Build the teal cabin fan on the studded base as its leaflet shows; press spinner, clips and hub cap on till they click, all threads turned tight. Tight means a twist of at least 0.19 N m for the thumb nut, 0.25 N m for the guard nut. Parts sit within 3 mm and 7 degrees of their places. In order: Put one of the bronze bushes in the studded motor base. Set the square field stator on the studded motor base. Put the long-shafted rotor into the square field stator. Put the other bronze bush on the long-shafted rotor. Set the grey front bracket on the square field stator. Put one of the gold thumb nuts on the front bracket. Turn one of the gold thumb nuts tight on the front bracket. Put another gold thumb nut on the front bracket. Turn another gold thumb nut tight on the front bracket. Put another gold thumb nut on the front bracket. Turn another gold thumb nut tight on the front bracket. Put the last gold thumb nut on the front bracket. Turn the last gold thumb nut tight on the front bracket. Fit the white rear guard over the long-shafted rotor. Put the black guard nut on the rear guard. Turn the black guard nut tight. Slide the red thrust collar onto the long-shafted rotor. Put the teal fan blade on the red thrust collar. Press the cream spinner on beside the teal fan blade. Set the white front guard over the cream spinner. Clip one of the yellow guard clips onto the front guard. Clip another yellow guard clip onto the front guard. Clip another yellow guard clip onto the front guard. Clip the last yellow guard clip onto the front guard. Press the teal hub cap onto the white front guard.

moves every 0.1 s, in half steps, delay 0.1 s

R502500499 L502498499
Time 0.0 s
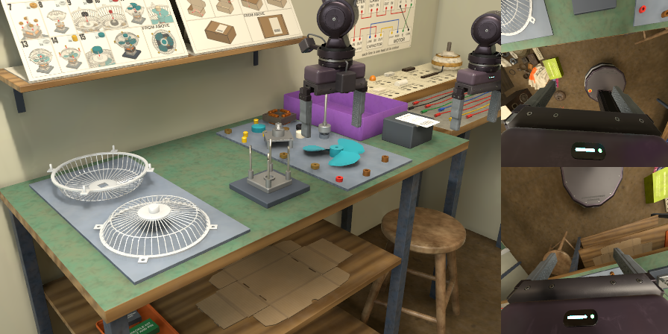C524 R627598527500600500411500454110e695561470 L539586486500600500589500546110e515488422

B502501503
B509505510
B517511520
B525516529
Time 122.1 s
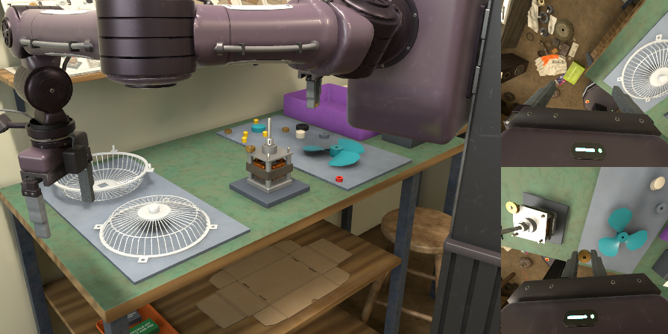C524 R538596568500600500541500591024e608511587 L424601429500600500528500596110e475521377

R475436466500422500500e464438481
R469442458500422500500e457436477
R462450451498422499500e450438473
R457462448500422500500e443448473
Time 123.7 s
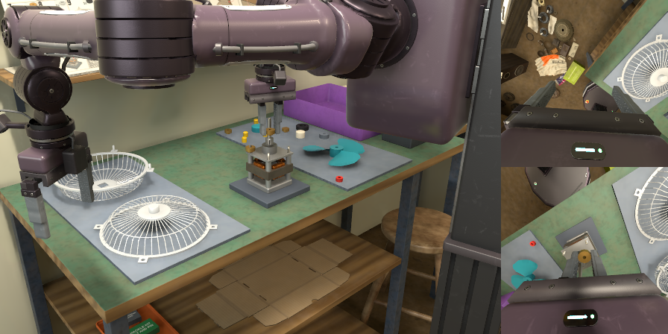C524 R509605534500600500406500466024e562494570 L424601429500600500528500596110e475521377

R502512499499486502500
hold
R504498501500500500500
hold
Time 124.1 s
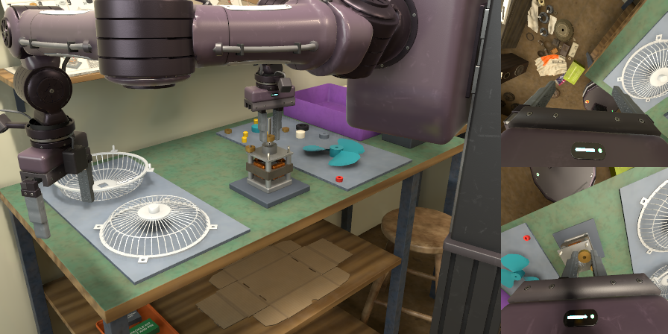C524 R509608533500600500410500457024e560496570 L424601429500600500528500596110e475521377

R502500499
R501508496
R498514491
R498516491
R499514496
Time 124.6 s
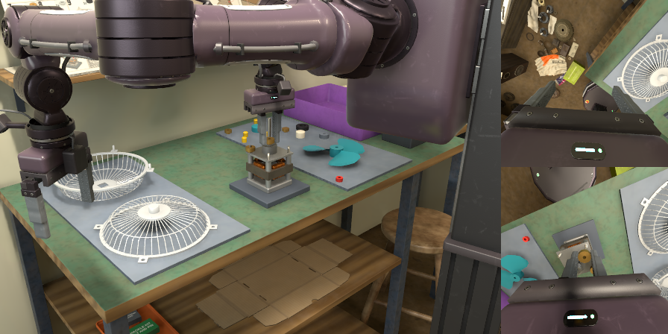C524 R509610532501600500410500457024e558497569 L424601429500600500528500596110e475521377

R502512499
R504512499e490504493
R504512501
R502512501
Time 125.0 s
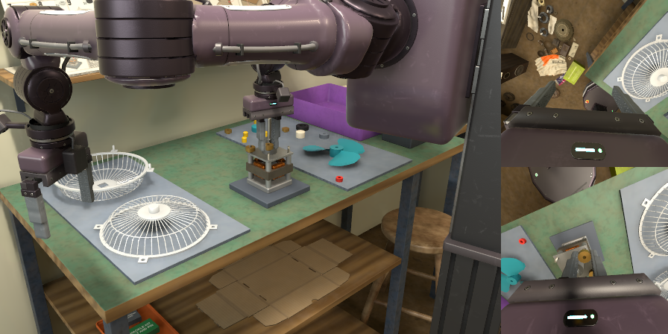C524 R509613532501600500410500457024e556498569 L424601429500600500528500596110e475521377

R502512501
R502510501
hold
hold
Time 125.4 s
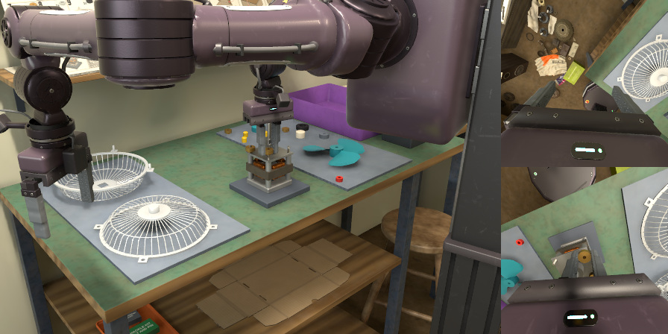C524 R508616532500600500410500457024e555500568 L424601429500600500528500596110e475521377

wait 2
R504504501
R504510501
R502510501
R502508501
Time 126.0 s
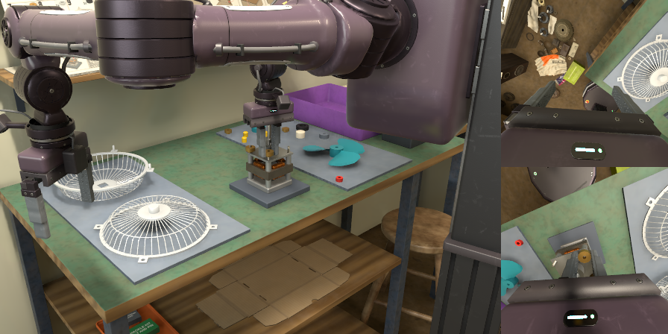C524 R509617532500600500410500457024e554501568 L424601429500600500528500596110e475521377

R502506499
hold
R502500499
hold
